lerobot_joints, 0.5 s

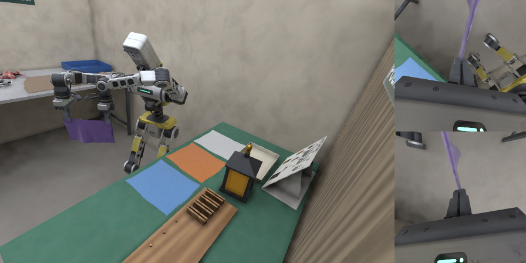R joints 98 39 -83 81 -85 104 -72, 506 -220 1037, 0 0 -100, 91 41 0, 2. L joints 127 3 -116 84 -49 75 1, 420 -30 1038, 0 0 -100, -91 -41 0, 3. Torso joints 383. Base. Camera 1169 717 1596, -83 -25 -50, -36 93 13
{"right_j1.pos": 98.5, "right_j2.pos": 39.4, "right_j3.pos": -82.5, "right_j4.pos": 81.2, "right_j5.pos": -85.1, "right_j6.pos": 103.7, "right_j7.pos": -71.6, "right_grip.pos": 2, "left_j1.pos": 126.8, "left_j2.pos": 3.2, "left_j3.pos": -116.3, "left_j4.pos": 83.9, "left_j5.pos": -49.4, "left_j6.pos": 75.1, "left_j7.pos": 0.6, "left_grip.pos": 2, "t1.pos": 383.2, "forward.pos": 0.0, "left.pos": 0.0, "turn_left.pos": 0.0}

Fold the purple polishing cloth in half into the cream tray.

{"right_j1.pos": 98.4, "right_j2.pos": 39.1, "right_j3.pos": -82.6, "right_j4.pos": 80.6, "right_j5.pos": -85.2, "right_j6.pos": 103.7, "right_j7.pos": -71.8, "right_grip.pos": 0, "left_j1.pos": 126.6, "left_j2.pos": 3.1, "left_j3.pos": -116.4, "left_j4.pos": 83.5, "left_j5.pos": -49.4, "left_j6.pos": 75.2, "left_j7.pos": 0.3, "left_grip.pos": 4, "t1.pos": 383.2, "forward.pos": -55.7, "left.pos": 0.0, "turn_left.pos": 0.1}
